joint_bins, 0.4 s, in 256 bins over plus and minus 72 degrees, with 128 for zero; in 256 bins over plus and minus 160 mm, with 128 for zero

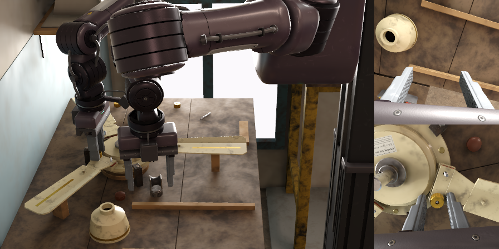R joints 75 15 -95 74 -78 -12 156, 498 -41 78, 0 0 -100, 13 99 0, 29. L joints 105 44 -125 128 -64 -6 -91, 346 170 142, 0 -1 -100, -98 -18 0, 67. Torso joints 805. Base. Camera 196 1172 861, 6 -86 -50, -100 -5 -3

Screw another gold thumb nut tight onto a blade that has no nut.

131 127 123 128 130 132 107 67 128 128 128 128 128 128 128 156 128 128 128 128
